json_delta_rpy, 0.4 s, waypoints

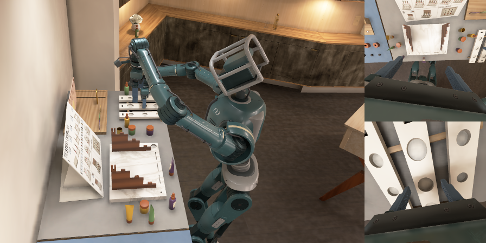R 542 -496 29, 0 0 -100, 27 -96 0, 78. L 466 82 452, 0 0 -100, 0 -100 0, 110. Base. Camera 231 1291 1188, 2 -82 -58, -99 -10 10

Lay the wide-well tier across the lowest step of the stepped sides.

{"right": {"position": {"x": -2.5, "y": -1.1, "z": -29.0}}, "left": {"position": {"x": 0.0, "y": -0.1, "z": -0.1}}, "base": {"forward": 0.0, "left": -0.3, "turn_left": 0.0}}
